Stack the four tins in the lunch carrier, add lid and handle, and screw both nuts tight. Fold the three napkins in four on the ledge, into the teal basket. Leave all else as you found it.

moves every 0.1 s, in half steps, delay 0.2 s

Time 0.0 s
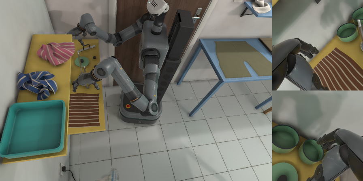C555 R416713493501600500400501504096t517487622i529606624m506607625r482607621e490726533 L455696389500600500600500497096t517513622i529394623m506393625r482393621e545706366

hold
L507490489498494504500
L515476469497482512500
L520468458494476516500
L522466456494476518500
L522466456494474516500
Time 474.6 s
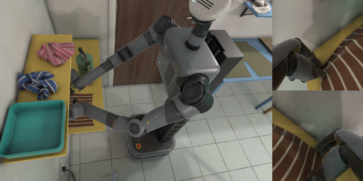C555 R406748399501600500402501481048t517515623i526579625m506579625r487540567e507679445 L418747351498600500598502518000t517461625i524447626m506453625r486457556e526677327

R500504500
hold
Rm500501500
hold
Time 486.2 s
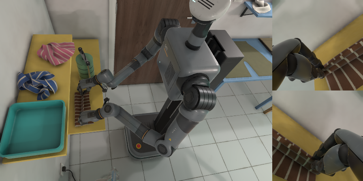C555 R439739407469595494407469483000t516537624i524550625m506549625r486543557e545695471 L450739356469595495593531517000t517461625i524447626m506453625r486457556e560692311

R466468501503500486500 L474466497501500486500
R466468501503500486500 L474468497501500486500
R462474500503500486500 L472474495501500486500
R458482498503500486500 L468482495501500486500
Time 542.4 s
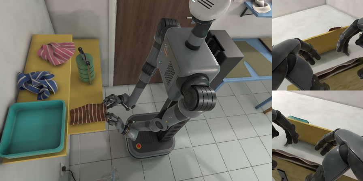C555 R481752390421500439500400500059t517507624i527584625m506581624r487540567e549699439 L485752369404500529500600500056t517491624i527417625m506419625r487460567e564698346

Rt500504500i500495500m500495500 Lt499496500i500505500m500505500
Rt500504500i500495500m500495500 Lt500496500i500505500m500505500
Rt500504500i500495500m500495500 Lt500496500i500505500m500505500
Rt500504500i500495500m500495500 Lt500496500i499505500m500506500
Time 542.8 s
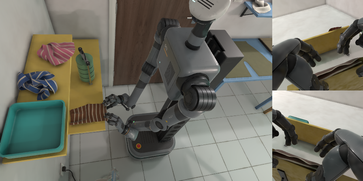C555 R481752391421500439500400500048t517512624i526578625m506575624r487540567e549699439 L485752369404500529500600500046t517486624i526422625m506426625r487460567e564698346

Rt500504500i499494500m500495500 Lt500496500i499506500m500506500
Rt500505500i499494500m500495500 Lt500495500i499506500m500506500
Rt499505500i499494500m500495500 Lt500495500i499506500m500506500
Rt499505500i499494500m500495500 Lt500495500i499506500m500506500
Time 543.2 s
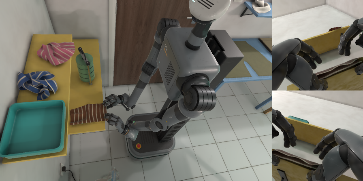C555 R481752391421500439500400500038t517516624i526572625m506569624r487540567e549699439 L485752369404500529500600500036t517482624i526428625m506432625r487460567e564698346

Rt500506500i499494500m500495500 Lt500495500i499506500m500506500
Rt500506500i499494500m500495500 Lt500495500i499506500m500506500
Rt500501500i499494500m500495500 Lt500494500i499506500m500506500
Ri499494500m500495500 Lt500494500i499507500m500506500
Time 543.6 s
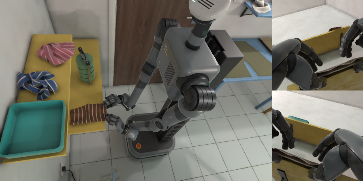C555 R481752391421500439500400500025t517521624i525564625m506562625r487540567e549699439 L485752369404500529500600500021t517476624i525436625m506440625r487460567e564698346

Ri499493499m500495500 Lt500494500i499507500m500506500
Ri499493499m500495500 Lt500493499i499507499m500506499
Ri499494500m500495500 Lt500493499i499507499m500507499
Rt500505499i500498500m500499500 Lt499498499i499506499m500507499
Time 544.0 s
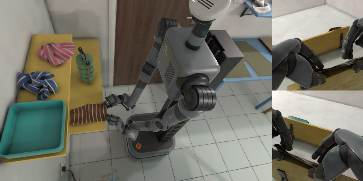C555 R481752391421500439500400500018t517521624i524555624m506556625r487540567e549699439 L485752369404500529500600500008t517470624i524445625m506446626r487460567e564698346

Rt501513498i500498499m500497498r500500499 Li500505500m500502499
Rt501513498i500498498m500497498r500500498 Lt500492498i500502499m500506497
Ri500498499r500500497 Lt501480495i499507497m500511494r500500498
Rt500507499 Lt503470489i499511494m500517491r500500497
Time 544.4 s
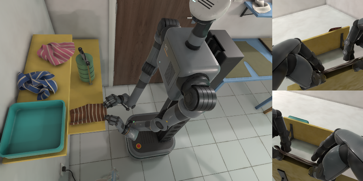C555 R481752391421500439500400500007t518528623i524552624m506553623r487540566e549699439 L485752369404500529500600500005t517470624i524450624m506446626r487460567e564698346

Rt500508498i500498500m500497499r500501498 Lt504467487i499513494m500518490r500500497
Rt500510498m500496499r500501498 Lt504467486m500519489r500500497
Rt500511497i500497499m500495498 Lr500500497
Rt500513497i500497499m500494498 Lt504466486i499511495m500520489r500500497
Rt500514496i500497499m500493497r500500499 Lr500500497
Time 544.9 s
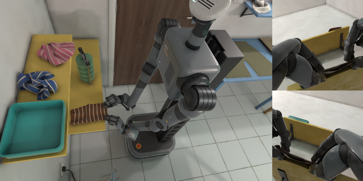C555 R481752391421500439500400500005t518529623i524549623m506552624r487541563e549699439 L485752370404500529500600500003t517469624i523453623m506446626r487460563e564698346

Rt501515496i500497499 Lr500500497
Rt501517495i500496499m500492497r500500499 Li499512495
R500498498t501518495r500500499 L500500498r500499498
Rt501519494i500495498m500491496r500500499 L502500498m500520489
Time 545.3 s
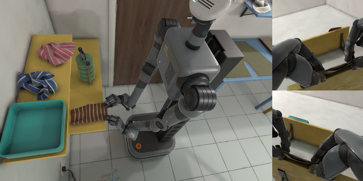C555 R481752391421500439500400500004t518529624i524547623m506552624r487541562e549699439 L485752370404500529500600500002t517469624i523454623m506447626r487460559e564698346

R502498500t502521493i500495498m500490495r500500498 L504500498t505464485i499512494r500499499
R504498500t502523493i500494498r500501498 L504500498r500499499e514504483
R506498501r500501498 L506500499r500499499
R508498501t502517495i500498499m500493497r500501498 L508500499r500499499
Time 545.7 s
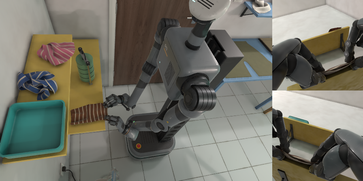C555 R481752391421500439500400500003t517529624i523545622m506551624r487541560e550699440 L485752370404500529500600500001t516470624i523455623m506448626r487459557e567699344

Rt502519495i500497499m500492497r500501498
Rt503522493i500496498m500490495 Lt505464485
Rt503526492i499494498m500489495
Rt504528490i499492497m500489494 Lm500515491
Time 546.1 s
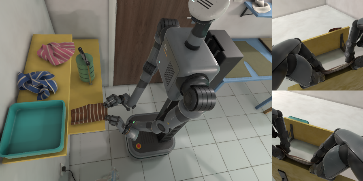C555 R482752391421500439500400500002t516528624i523544623m506549624r486543557e551699441 L486752370404499529499600500000t515466624i524453624m506451625r486457556e568699342

Rt504527490i499488495m500489494
Rt504528489i499486494m500487493
Rt504530487i499486493m500486492
R500502502t505531487
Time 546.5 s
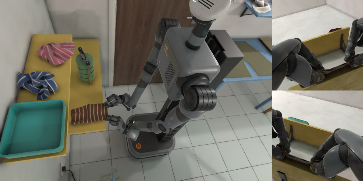C555 R483751391421499439500400500000t516533623i523547624m506547624r486543557e551699441 L487751370404499529499600500000t515466624i524452624m506452625r486457556e568699343

hold
Ri499485493
hold
hold
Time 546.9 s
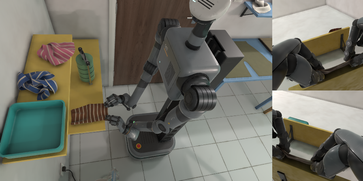C555 R483751391421499439501400500000t516534623i524548624m506547624r486543557e552699441 L487751370404499529499600500000t515466624i524452624m506452625r486457556e568699342

Rt505531487r500500499
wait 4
R498496498501500494500 L498496500501500494500
R496486498501500488500 L496484500501500488500
R498478500501500488500 L496476498501500488500
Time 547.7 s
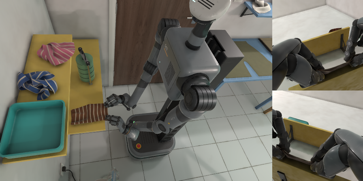C555 R483751391421500439500400500000t516534624i524547624m506547624r486543556e554700443 L486751370404500529500600500000t515466624i524452624m506452625r486457556e571700341

R496476500503500488500t504528489i499486494m500488493 L496474498503500488500
R492478499503500486500t504526490i499488494m500490494 L494478497503500486500t505471488i499513494m500513492
R490480499502500484500t504527489i499487494m500489493 L490480495504500484500t505474490i499512495m500512493
R490480499502500484500t504526490i499488495m500490494 L490480495504500484500t503481494i499508497m500508496r500499499
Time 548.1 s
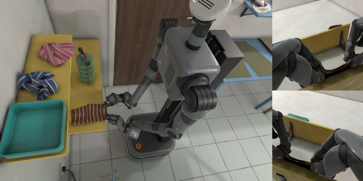C555 R481747390421508439491400498000t516534624i523547624m506546624r486543556e565700452 L485747370405508529509600502000t515465624i524452624m506453624r486457556e584700333

R490480499504500484500t503522492i499491496m500492495e531494531 L490478497502500484500t503484495i499507497m500507496
R490480499504500482500t503519494i499492497m500493496e525492533 L488480497502500484500t503483495
R490480497502500482500t503517495i499492497e525492527 L488480497504500482500t504479493i499509496m500509495r500500501
R486478497502500482500e524492518 L486478497504500482500t503480494i499507497m500508496
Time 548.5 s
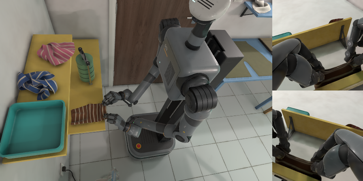C555 R479743390423519439479402496000t516534624i524548624m506546624r486543556e571699459 L483743369406519529521598504000t515467624i524452624m506452625r486457555e592699330

R484478494504500482500t502516495i499492497m500494497 L484478494504500482500t503482495m500507496
R482478496504500482500 L482478494504500482500
R482476496502500482500 L482476496504500482500
R482476496502500482500 L482476496502500482500
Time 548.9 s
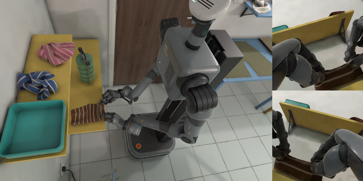C555 R476739389426531440466406494000t516534624i524548624m506547624r486543556e576697462 L480739368410531530534594506000t515467624i523453624m506452625r486457556e598697329

R482476496504502482500 L482476496502500482500
R482478494504502482500 L482478496504500482500
R480478494504500482500 L482478494504500480500
R476480496504500480500 L477480494504500480500
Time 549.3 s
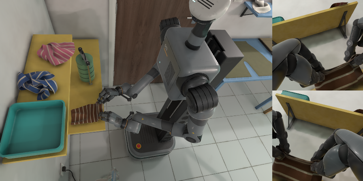C555 R472734388431542441453412492000t516534624i524548624m506547625r486543556e581696461 L476734367414542531546588508000t515467624i523453624m506452625r486457556e603696331

R472482495504500478500 L471484493504500480500
R469486493502500478500 L469486493502500480500
R467486493502500480500t503517495m500493496 L469486493502500478500t504479493i499508497m500509495
R467486493504500480500t502516495m500494496 L471488493504500478500t504476491i499510496m500510494
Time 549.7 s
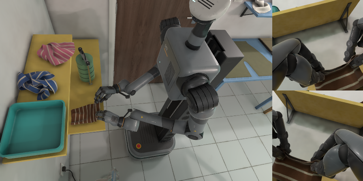C555 R467731387438554442441420489000t516534624i524548624m506547625r486543556e582696458 L471731366422553532559580511000t515467624i523453624m506452625r486457556e603696336

R469486493504500480500 L469488493504500480500t504479493i499508497m500509495
R469486493504500480500t503517494m500493496 L469486493502500480500t503481494m500508496
R469488493504500478500t502516495m500494497 L469488493502500478500t503482495i499507497m500507496
R467494493504500478500t503517494m500493496 L469494493504500478500t503481494i499508497m500508495
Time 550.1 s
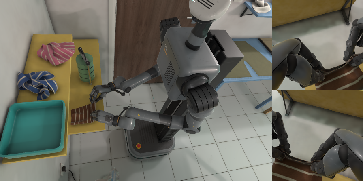C555 R460729385447563443430430487000t516534624i524548624m506547624r486543556e579698451 L464729364430563534570570513000t515466624i524452624m506452625r486457556e600697345

R469502493504500480500t503520493i499490496m500492495e473506471 L471502493504500478500t503482494i499507497e463504528
R469504493504500480500t502516495i499493497m500494496e466506483 L470506495504500480500e462504514
R468504495504500478500e461506490 L468506495504498480500m500507496e459504508
R469506493504500478500e456506494 L468506495502498478500e458506502
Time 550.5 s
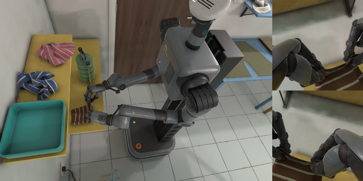C555 R454729384458572445420442485000t516534624i524548624m506547624r486543556e573699445 L458728363442573536580558514000t515466624i524451625m506452625r486457556e592698352

R469506493504500480500e454506499 L469504493502500478500t503482494i499510496m500508495e456506494
R468506495504500480500e449504507 L469504493504500480500t503483495i499509497m500508496e455506485
R468506495504502480500e446502513 L469506493504500480500t503482494i499510496m500508495e454504477
R470512495504502480500e444500517 L471510493502500480500t503483495i499509497m500508496e455504471
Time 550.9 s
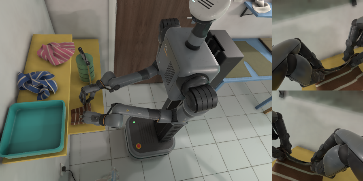C555 R447730382470580447412456483000t516534624i524547624m506547624r486543556e563700445 L452730361453580538588544516000t515465624i524450625m506452625r486457556e582699350

R471516493504500480500e442498518 L470516495502500480500e455502467
R473520493504500482500e442494520 L470520495502500482500e455500463
R472520495504500482500t503517494i499492497m500493496e440492522 L471520493504500482500t503482494i499510496m500509495e454498461
R470520495504500482500t502516495i499493497m500494497e438488520 L473520493504500482500t503483494i499509496m500508495e452494459
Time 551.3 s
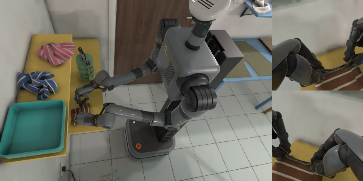C555 R441733381482585450406470483000t516534624i524547624m506547624r486543556e551700449 L445733360465585540594530517000t516465624i524450625m506452626r486457556e572700343

R472518495504500484500t503519494i499492497m500492496e442486516 L474518495502500484500e456492461
R484510498503500490500t503517494m500493496e465490511 L482510496501500490500e472494477
R496504500500500496500t502515495i499492497m500494497 Le489498491
hold
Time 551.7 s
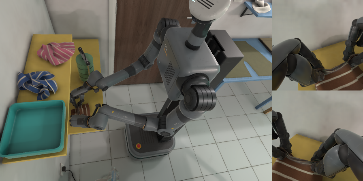C555 R436738380492588452403482482000t516535624i524548624m506547624r486543556e540697452 L440738359476588542597518517000t516464624i524450625m506451626r486457556e564698336

R502498500
hold
hold
hold
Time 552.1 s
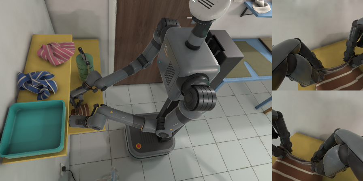C555 R436738380493588452403482482000t516534624i524548624m506547625r486543556e539697452 L440737359476588542597518517000t516464624i524450625m506451626r486457556e564698335

hold
hold
hold
hold
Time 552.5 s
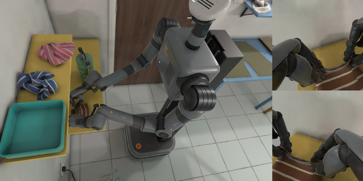C555 R436738380493588452403482482000t516534624i524548624m506547625r486543556e539697452 L440738359476588542597518517000t516464624i524450625m506451626r486457556e564698335

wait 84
R496504498500500496500 L498506498500500496500
R494510495501500494500e479494506 L494512495501500494500e488496483
R493514493503500494500e475492510 L493514493501500494500e482494474
R492516495503500492500e475492508 L493512493501500494500e482494476
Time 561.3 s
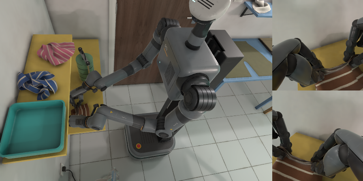C555 R436738379494588452403484482000t516534624i524548624m506547625r486543556e539697452 L440738359477588542597517517000t516464624i524450625m506451626r486457556e563698335

R494512495501500494500e479492506 L494512495503500494500e486494481
R496512498500500496500e483494506 L496510498503500494500e486494482
R496512498500500496500 L496512498501500494500e488494483
R496512498500500496500 L496512498e489494485
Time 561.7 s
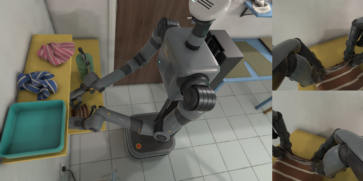C555 R434742378498589454402489482000t516534624i524548624m506547625r486543556e533695454 L438741357482588543598512518000t516464624i524450625m506451626r486457556e559697329

R498506498500500496500 L496506498500500498500
hold
hold
hold
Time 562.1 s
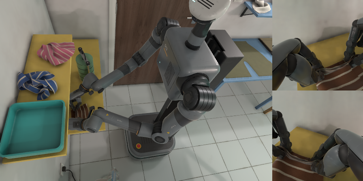C555 R434743378501589454402492482000t516534624i524548624m506547625r486543556e531694453 L438743357484589543598509518000t516464624i524450625m506451626r486457556e558696327

hold
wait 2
R502500502
hold
R500500500
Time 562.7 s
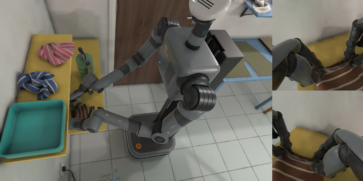C555 R434743378501589454402492482000t516534624i524548624m506547625r486543556e532694454 L438743357484589543598509518000t516464624i524450625m506451626r486457556e558696327

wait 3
Lt502484495
Rt502508497i500501500m500502499r500499502 Lt502492497i500502499m500500498r500501502
Rt501492500i502518503m500515501r500499505 Lt501509500i502482502m500483500r500503506
Rt501480500i503529501m500534502r500497507 Lt501522500i503472500m500472500r500501507
